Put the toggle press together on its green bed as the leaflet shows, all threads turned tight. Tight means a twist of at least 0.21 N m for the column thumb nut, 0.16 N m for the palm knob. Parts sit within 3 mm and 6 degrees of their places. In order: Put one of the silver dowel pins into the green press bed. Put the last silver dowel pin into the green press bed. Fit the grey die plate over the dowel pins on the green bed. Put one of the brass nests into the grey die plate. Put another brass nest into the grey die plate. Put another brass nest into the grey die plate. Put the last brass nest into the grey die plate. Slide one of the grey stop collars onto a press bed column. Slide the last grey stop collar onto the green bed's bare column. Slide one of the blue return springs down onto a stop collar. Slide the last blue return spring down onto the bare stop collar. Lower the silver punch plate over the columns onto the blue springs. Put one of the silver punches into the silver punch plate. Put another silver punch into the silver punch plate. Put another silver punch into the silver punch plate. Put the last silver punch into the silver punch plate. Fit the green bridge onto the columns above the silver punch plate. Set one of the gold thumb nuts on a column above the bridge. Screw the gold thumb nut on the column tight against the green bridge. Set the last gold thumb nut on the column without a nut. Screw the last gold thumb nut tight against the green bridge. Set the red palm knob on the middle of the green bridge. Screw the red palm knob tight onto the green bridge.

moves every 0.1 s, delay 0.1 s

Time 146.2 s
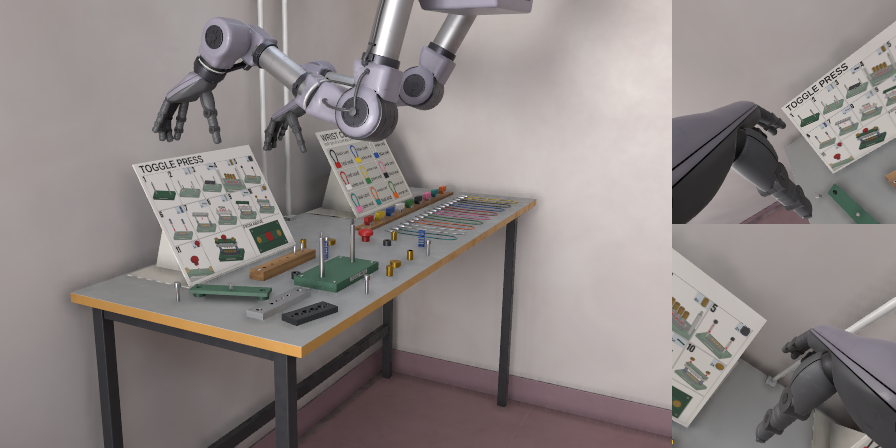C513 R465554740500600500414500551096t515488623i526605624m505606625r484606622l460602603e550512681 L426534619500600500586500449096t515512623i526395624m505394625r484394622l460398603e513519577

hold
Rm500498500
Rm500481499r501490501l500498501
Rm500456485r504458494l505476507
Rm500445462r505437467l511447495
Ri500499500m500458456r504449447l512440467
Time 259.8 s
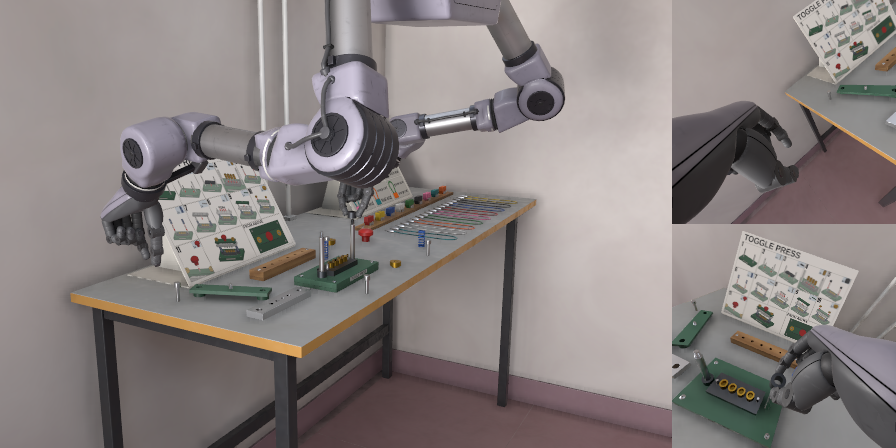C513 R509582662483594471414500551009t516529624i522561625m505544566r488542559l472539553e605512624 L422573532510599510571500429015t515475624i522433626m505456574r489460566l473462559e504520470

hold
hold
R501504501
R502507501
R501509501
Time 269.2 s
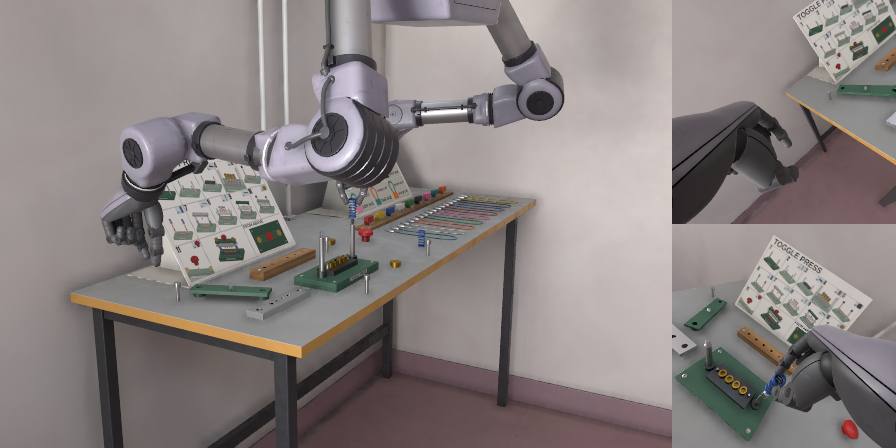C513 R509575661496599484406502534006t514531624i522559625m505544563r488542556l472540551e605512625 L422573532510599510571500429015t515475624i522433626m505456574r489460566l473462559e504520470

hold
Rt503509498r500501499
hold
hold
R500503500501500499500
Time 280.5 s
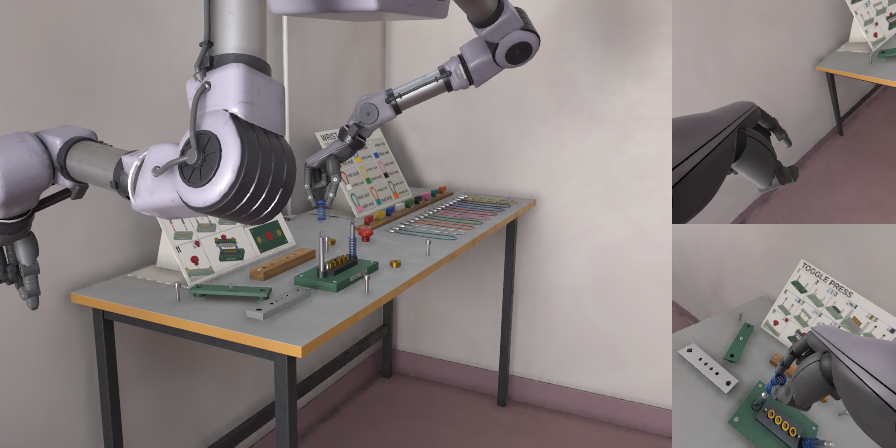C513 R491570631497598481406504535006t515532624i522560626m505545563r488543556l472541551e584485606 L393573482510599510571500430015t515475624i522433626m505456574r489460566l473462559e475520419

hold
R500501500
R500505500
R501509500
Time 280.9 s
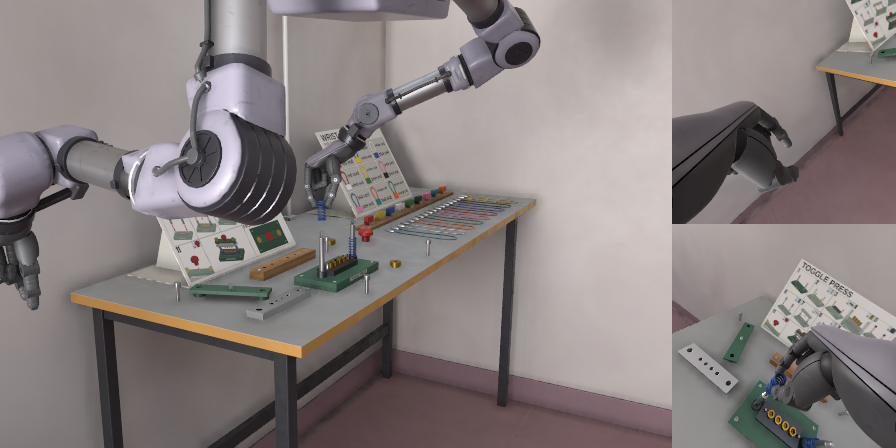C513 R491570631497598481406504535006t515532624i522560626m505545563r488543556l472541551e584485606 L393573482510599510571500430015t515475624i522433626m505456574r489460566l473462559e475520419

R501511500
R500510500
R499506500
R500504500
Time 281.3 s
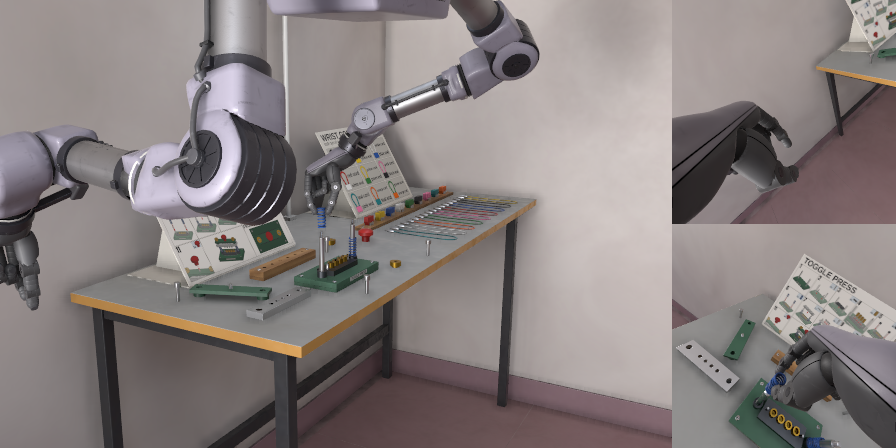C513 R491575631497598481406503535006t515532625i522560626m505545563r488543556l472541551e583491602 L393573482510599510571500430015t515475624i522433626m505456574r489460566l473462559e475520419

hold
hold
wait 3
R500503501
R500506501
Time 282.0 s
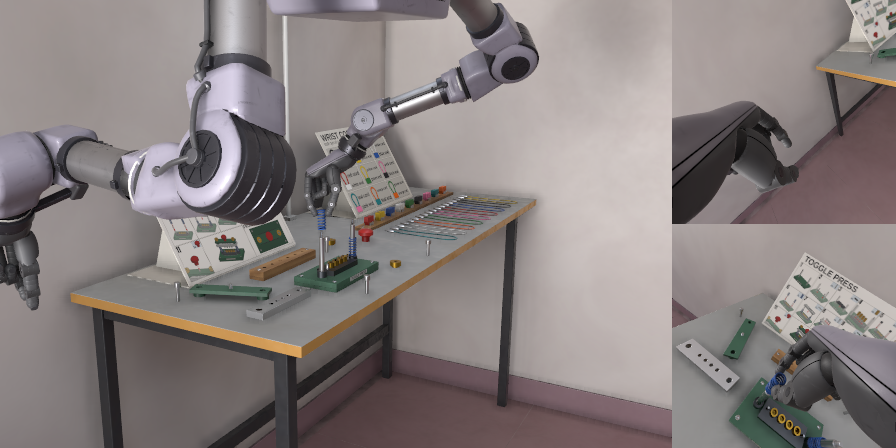C513 R492575631497598481406504535006t515532625i522560626m505545563r488543556l472541551e583492601 L393573482510599510571500430015t515475624i522433626m505456574r489460566l473462559e475520419

R500509501
R500510501
R500508500
R500506500
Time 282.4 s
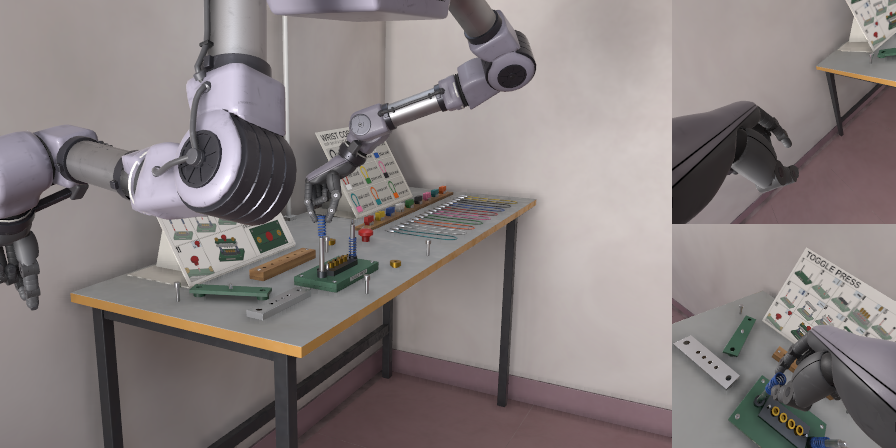C513 R492579632497598481406504535006t515532625i522560626m505545563r488543556l472541551e581496598 L393573482510599510571500430015t515475624i522433626m505456574r489460566l473462559e475520419

hold
hold
hold
hold
R500511500
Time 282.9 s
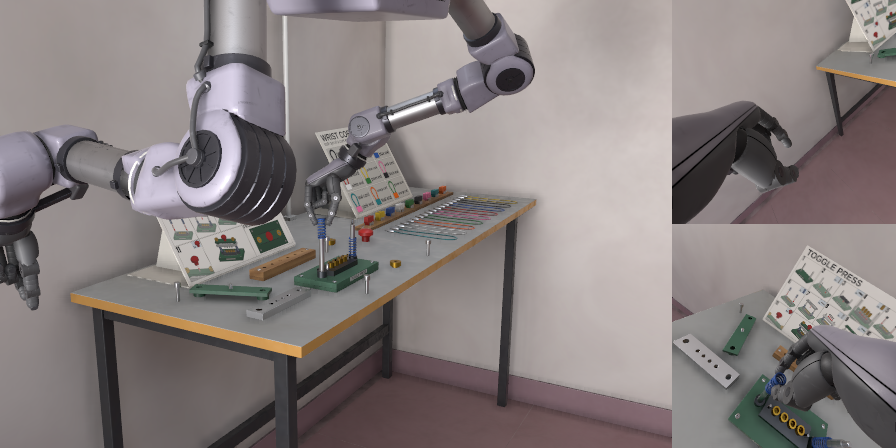C513 R492580632497598481406504535006t515532625i522560626m505545563r488543556l472541551e580498597 L393573482510599510571500430015t515475624i522433626m505456574r489460566l473462559e475520419

R500523500
R499528499
R500527500
R501527500
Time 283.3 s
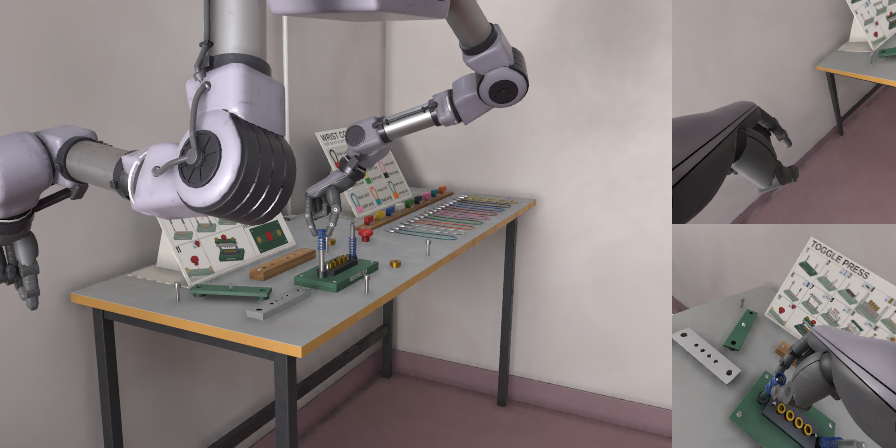C513 R491588632497598481406503535006t515532625i522560626m505545563r488543556l472541551e577504592 L393573481510599510571500430015t515475624i522433626m505456574r489460566l473462559e475520419

R500525500
R500517500
R500507500
R500502501
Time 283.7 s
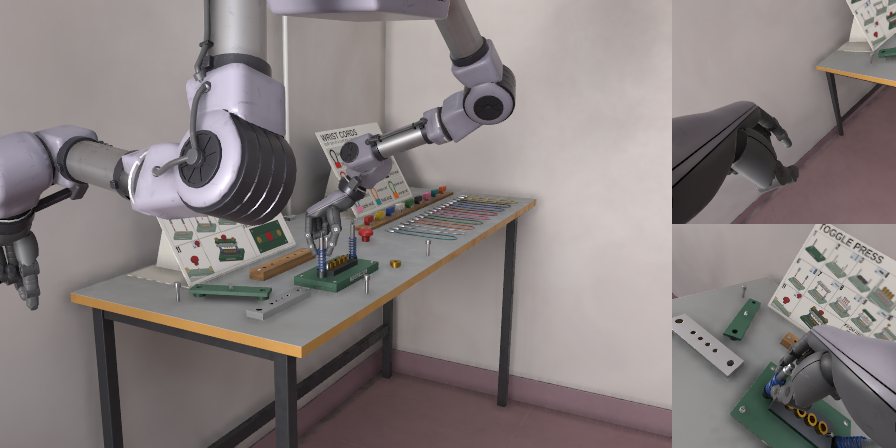C513 R491598631497598481406503535006t515532625i522560626m505545563r488543556l472541551e571511588 L393573482510599510571500430015t515475624i522433626m505456574r489460566l473462559e475520419

hold
R500500500
hold
hold
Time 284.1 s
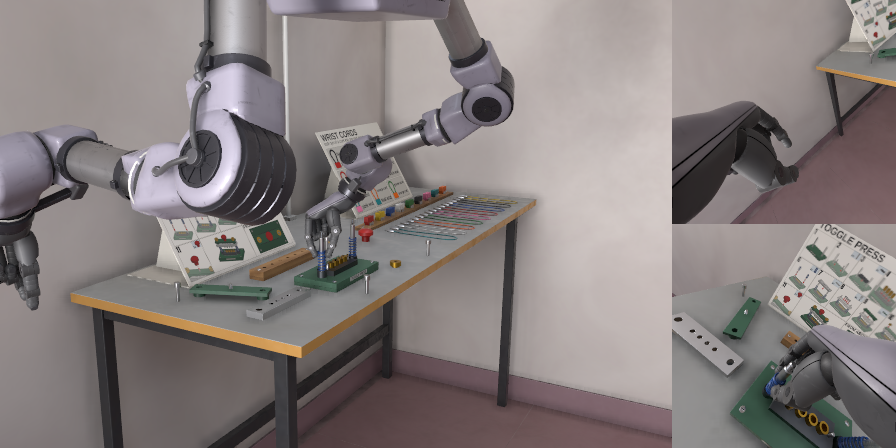C513 R491599632497598481406504535006t515531625i522560626m505545563r488543556l472541551e570511587 L393573482510599510571500430015t515475624i522433626m505456574r489460566l473462559e475520419

hold
R500499500t501505499i500496499
Rt501500500i500499500
R501498501t500499500i500501500
R501497501
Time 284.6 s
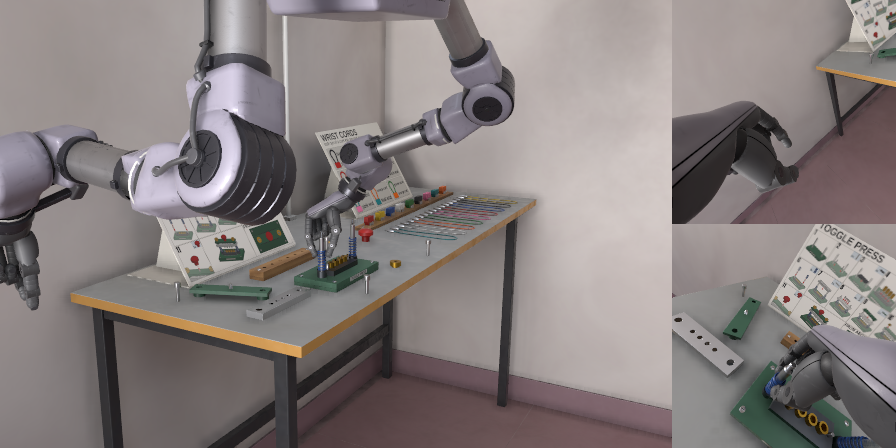C513 R491598632497598481406504535007t515531625i522561626m505545563r488543556l472541551e571511587 L393573482510599510571500430015t515475624i522433626m505456574r489460566l473462559e475520419

R501495502t500499500i500501500
R501492503i500501500
R501488504t500495500i501505500m500500501
R500485502t500494499i501507499m500499505r500498504l500498504
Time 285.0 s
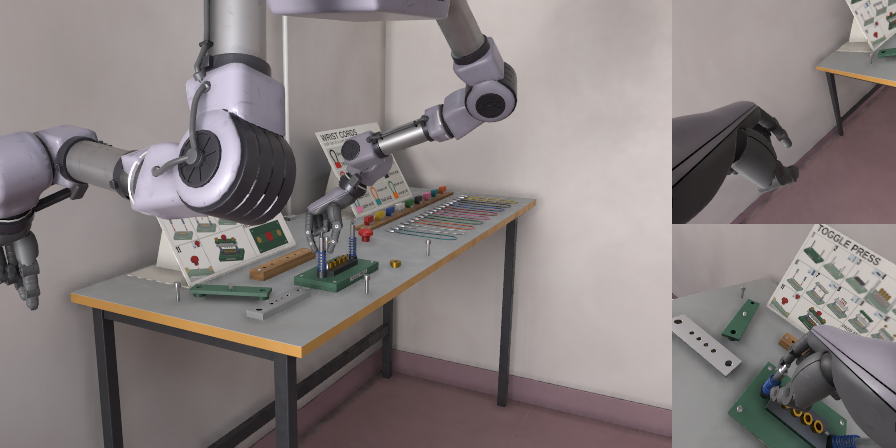C513 R492595633497598481406504535009t515529625i522562626m505545563r488543556l472541551e572510589 L393573482510599510571500430015t515475624i522433626m505456574r489460566l473462559e475520419

R495486493501501499500t500495500m500498507r500497506l500499504
R488490480502502499500t500498500m500498508r500497507l500499504
R480500465505503499500i500501500m500500506r500499506l500499504
R475511456508505498500m500501504l500499504
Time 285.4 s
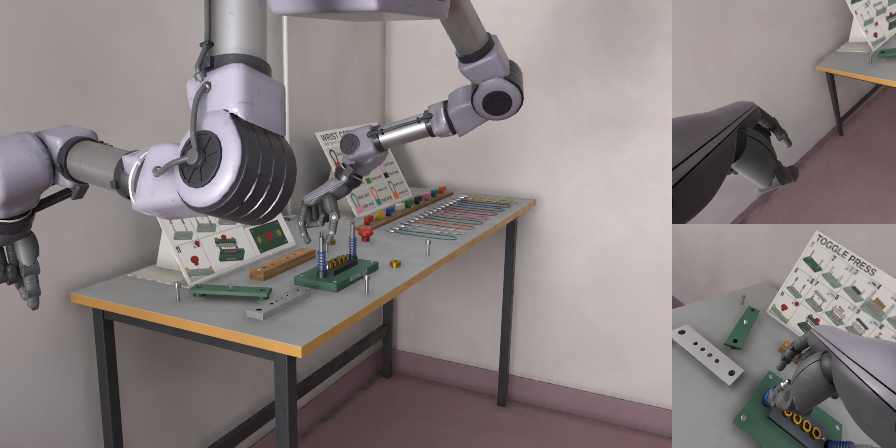C513 R490590629497598483407504536017t515524625i522569625m505543570r489540562l472539555e574509587 L393573482510599510571500430015t515475624i522433626m505456574r489460566l473462559e475520419

R472518451509507497500l500499503
R473521454509507497500r500500501l500499502
R480522466508505497500m500500501
R487522478506503498500
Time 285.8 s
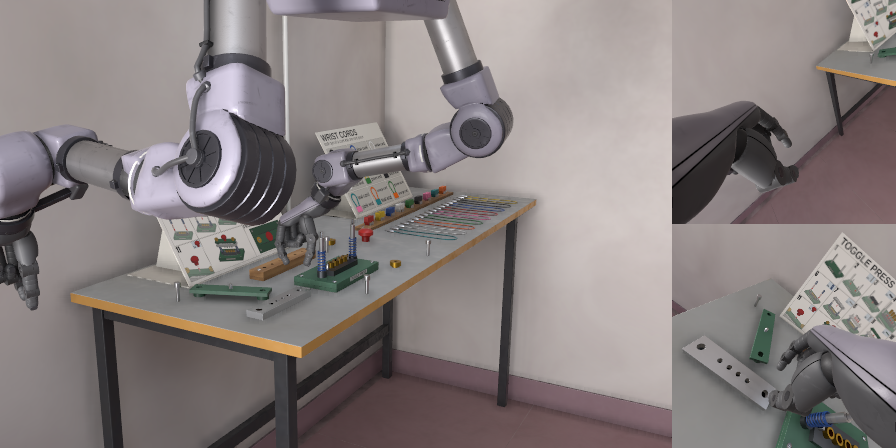C513 R478598609500600496411502546018t515524625i522569625m505544573r489540565l473538559e562523557 L393573481510599510571500430015t515475624i522433626m505456574r489460566l473462559e475520419

R494515490
hold
hold
hold
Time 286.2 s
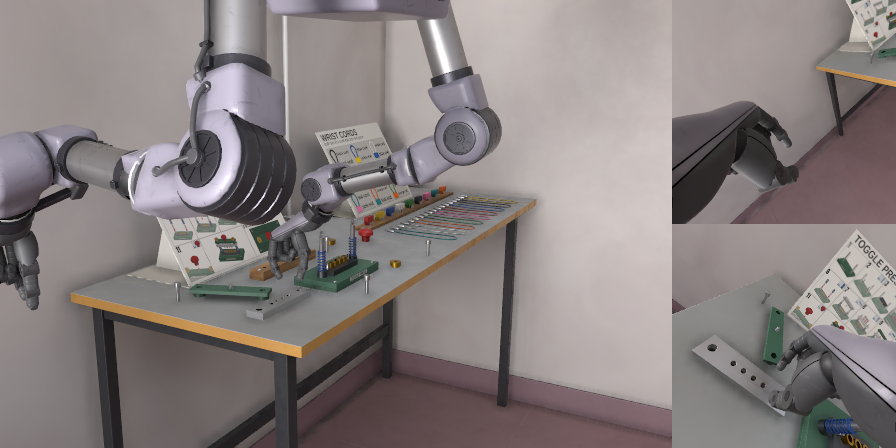C513 R475603606502600500412502547017t515524625i522569625m505544574r489540566l473537559e554525547 L393573482510599510571500430015t515475624i522433626m505456574r489460566l473462559e475520419

hold
R500500500t500496500i500505501m500500504
Rt500485502i501517503m500502521
Rt500474501i503529501m500522542
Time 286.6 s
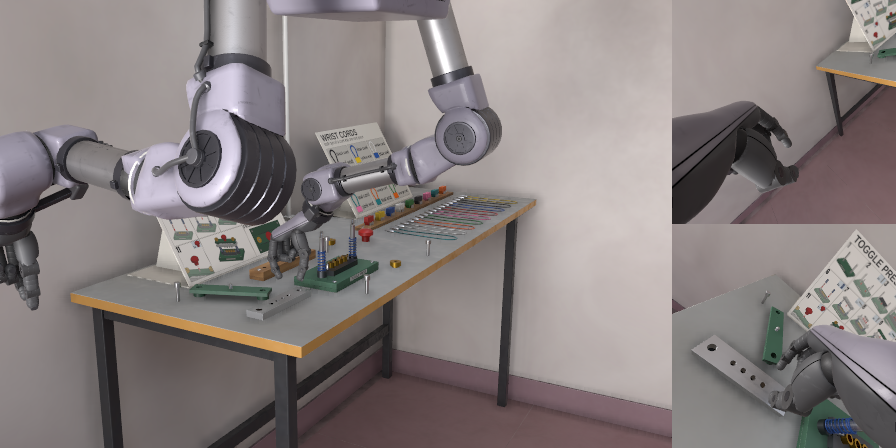C513 R476603606502600500412502547018t515523625i523570626m505544575r489540566l473537559e554525547 L393573482510599510571500430015t515475624i522433626m505456574r489460566l473462559e475520419

Rt500471499i503529498m500555545
Rt500478496i502519496m500553528
Rt500488497m500540508
Rm500518500
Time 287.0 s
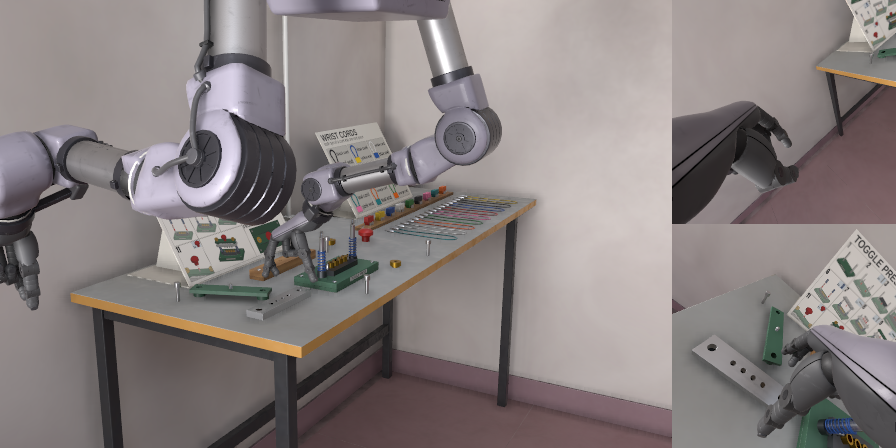C513 R475603606502600500412502547093t515490624i526602625m505594626r489540566l473537559e554525547 L393573482510599510571500430015t515475624i522433626m505456574r489460566l473462559e475520419

hold
hold
R493505487502502499500t500502501i500499500m500498500
R486510475505504498500t500506501i500496500m500494499
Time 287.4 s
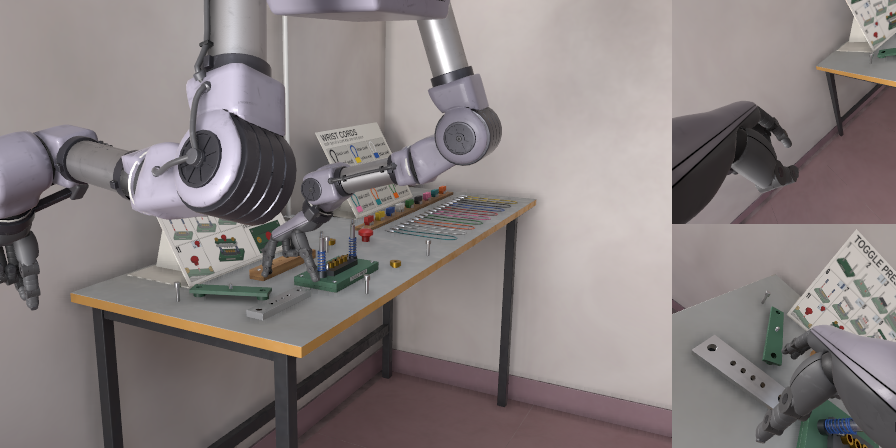C513 R475603605502600500412502547096t515488623i526603625m505606626r489540566l473537559e554525547 L393573482510599510571500430015t515475624i522433626m505456574r489460566l473462559e475520419

R482511468505504499500t500509501i499493500m500491500
R485509473505503499500t500511501i499494499m500490500
R491506485503502499500t500511500m500489500
Rt500508500i500495499m500489500
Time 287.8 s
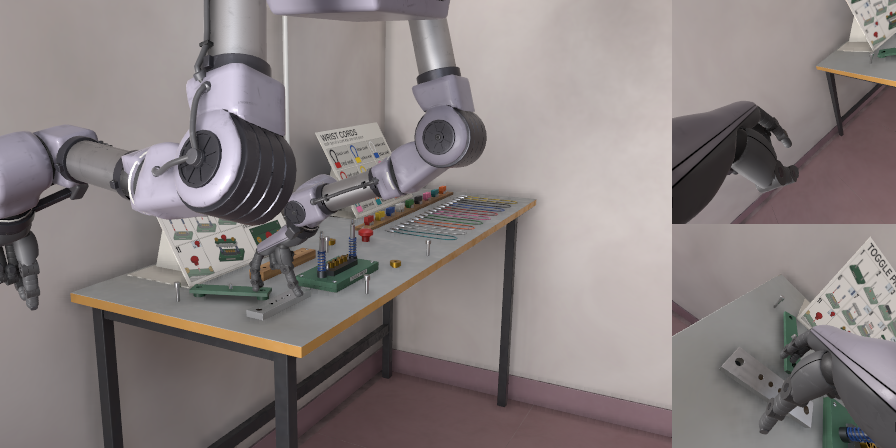C513 R469607594505600507415500552082t515498624i525593626m505596625r489540566l473537559e545525534 L393573482510599510571500430015t515475624i522433626m505456574r489460566l473462559e475520419

R500500500i499493500m500489500
Rt500501498i499490500m500495500
Rt500505500i500496500m500495500
Ri500496500m500496500
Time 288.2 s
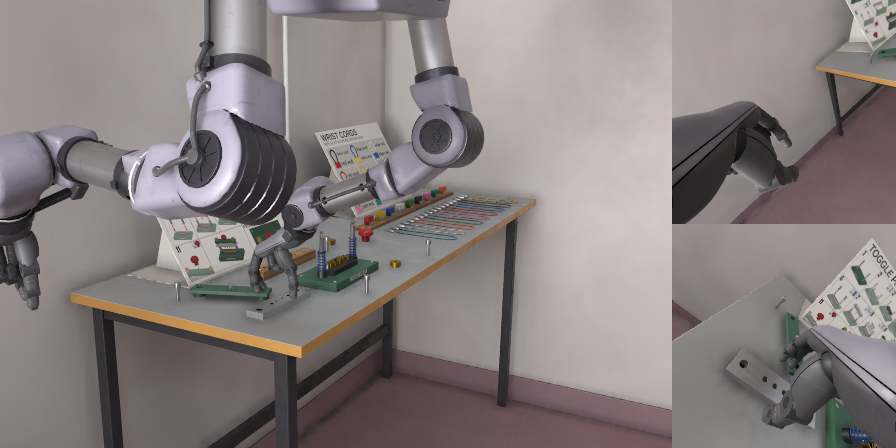C513 R468608593505600507415500552065t515505624i524584626m505585625r489540566l473537559e544525532 L393573482510599510571500430015t515475624i522433626m505456574r489460566l473462559e475520419

Rt500505500i500497500
Rt500504500
Rt500504500
Ri500499500m500498500
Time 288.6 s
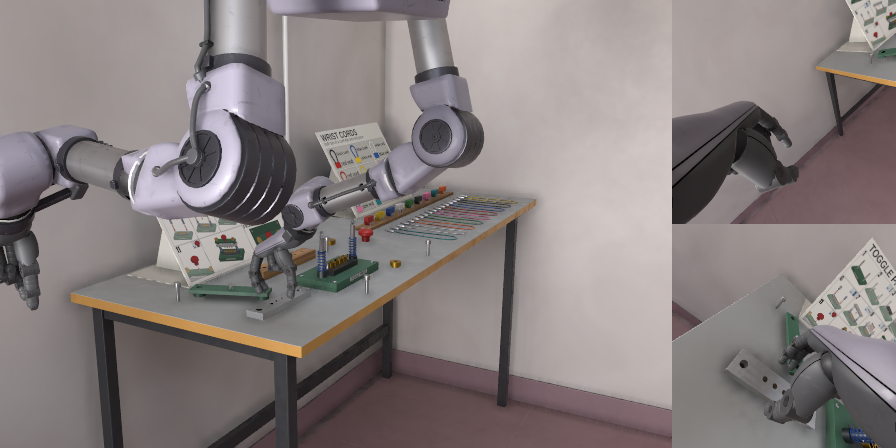C513 R468608593505600507415500552055t515511624i524581626m505581625r489540566l473537559e544525532 L393573482510599510571500430015t515475624i522433626m505456574r489460566l473462559e475520419

R500506500m500499500
R500512499t500502500i500498500m500498500
R499514499t500501500i500500499m500501500
R499512499
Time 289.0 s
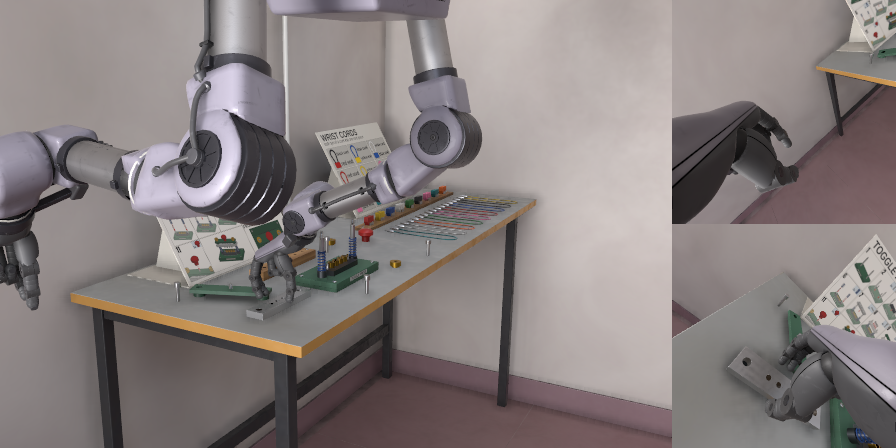C513 R469611593505600507415500552051t515513625i523580626m505579625r489540566l473537559e543525533 L393573482510599510571500430015t515475624i522433626m505456574r489460566l473462559e475520419

R500508500i500501500
R500505500
hold
hold
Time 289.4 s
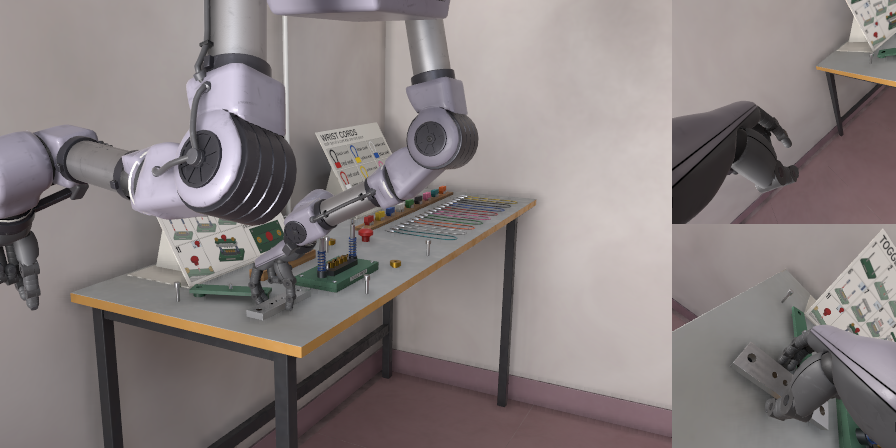C513 R468614593505600507415500552052t515513625i524580625m505580625r489540566l473537559e542526534 L393573482510599510571500430015t515475624i522433626m505456574r489460566l473462559e475520419

hold
Rt500501500i500499500m500499500
Rt500505500i500495500m500495500
Rt500508500i499492500m500492500
Rt500510500i499490500m500490500
Rt500506499i500497499m500497499
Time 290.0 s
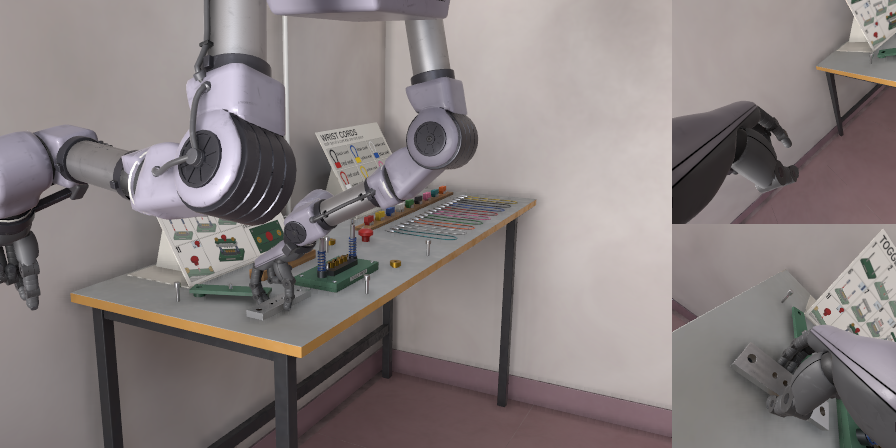C513 R468614593505600507415500552044t515517625i523576625m505576625r489540566l473537559e542526534 L393573482510599510571500430015t515475624i522433626m505456574r489460566l473462559e475520419

Rt501516497i499493499m500493498r500501498l500500498
Rt502527492i499488497m500488496r500500497
Rt503529490i499485496m500486495l500500497
Rt503530490i499483496m500484495r500500497
Rr500500497l500500498
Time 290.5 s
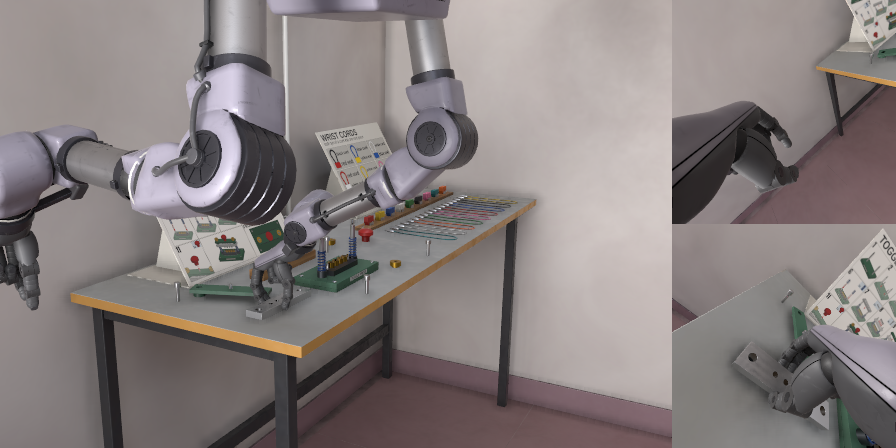C513 R468614593505600507415500552034t515523624i523573625m505573625r489540563l473537557e542526534 L393573482510599510571500430015t515475624i522433626m505456574r489460566l473462559e475520419

Rt502528491l500500498
Rt502527491i499485496m500486495r500500497l500500498
Rt502525493i499487497m500487496l500500498
Rt502522494i499488497m500488496r500501497l500501498
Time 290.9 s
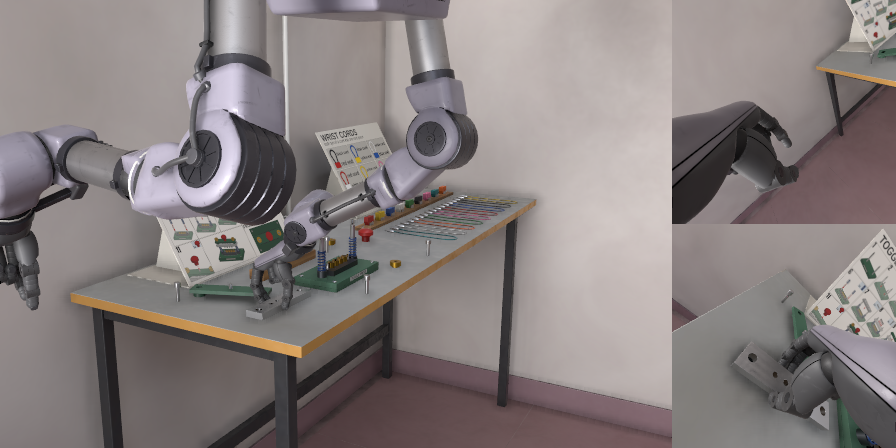C513 R468614593504600507415500552034t515523624i523572625m505572625r489540560l473537555e542526534 L393573482510599510571500430015t515475624i522433626m505456574r489460566l473462559e475520419

R500498500t502521495i499489498m500489497l500501498
R500496500t502520495r500501498l500501498
R500493500t502520495i499490498m500490497r500501499
R500491500t502519495r500501499l500501499
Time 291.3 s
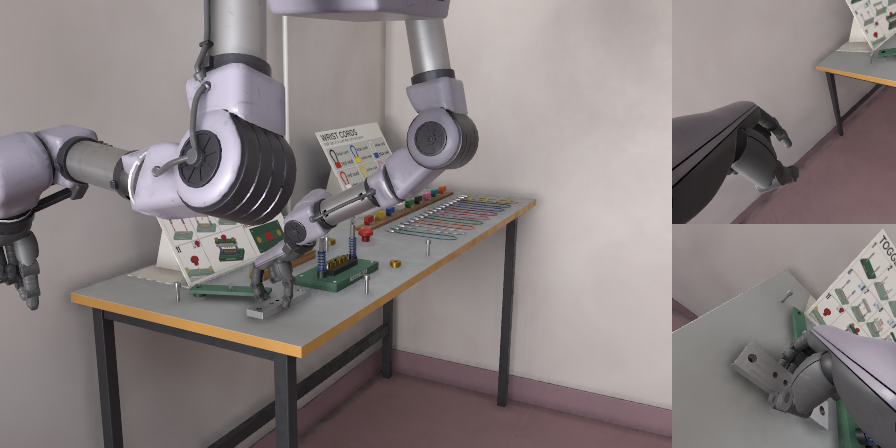C513 R468614593505600507415500552035t515522624i523572625m505572625r488541557l473538552e542526534 L393573482510599510571500430015t515475624i522433626m505456574r489460566l473462559e475520419

R500482501i499491498r500502499
R500471502l500501499
R502460505t502520495i499490498l500501499
R505453508
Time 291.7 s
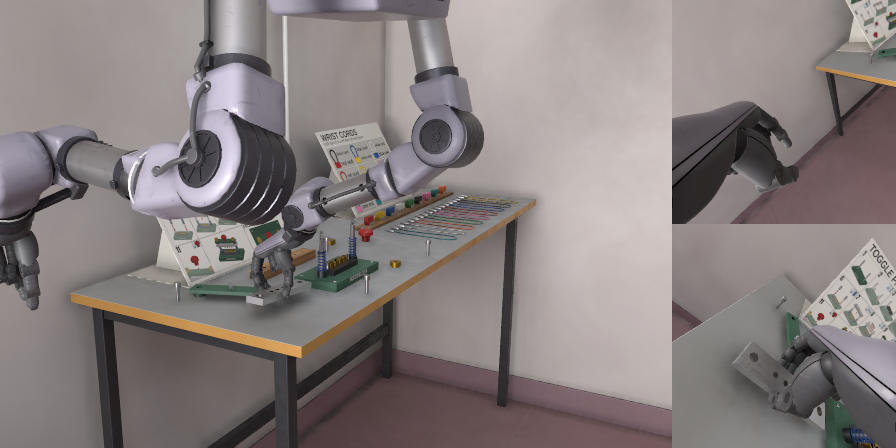C513 R468606593504600507415500552035t515522624i523572625m505572625r488543556l472539551e544525531 L393573482510599510571500430015t515475624i522433626m505456574r489460566l473462559e475520419

R509451515500499500500t502521495
R513455522
R519462531
R523472538500499500500
